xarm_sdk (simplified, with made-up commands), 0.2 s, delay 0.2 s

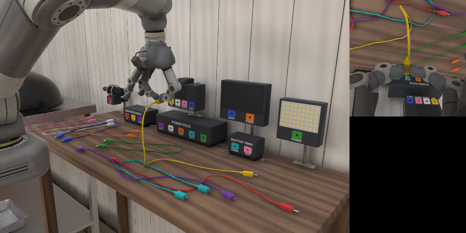R 488 -132 214, 13 8 -99, -14 99 6, 5, tips 0 -16 159, 30 109 169, 0 12 160, -30 101 173. Base. Camera -116 -783 392, 70 67 -25, 69 -72 0
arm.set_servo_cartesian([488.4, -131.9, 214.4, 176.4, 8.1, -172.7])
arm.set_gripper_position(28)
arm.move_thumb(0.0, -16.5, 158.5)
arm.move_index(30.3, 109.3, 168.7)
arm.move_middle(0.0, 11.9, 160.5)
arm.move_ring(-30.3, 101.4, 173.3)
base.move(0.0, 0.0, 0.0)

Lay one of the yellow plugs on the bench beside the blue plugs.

arm.set_servo_cartesian([465.7, -31.0, 173.2, 175.7, 8.1, -148.5])
arm.set_gripper_position(0)
arm.move_thumb(0.0, -2.5, 149.5)
arm.move_index(30.3, 98.3, 175.1)
arm.move_middle(0.0, -11.1, 145.0)
arm.move_ring(-30.3, 97.0, 174.9)
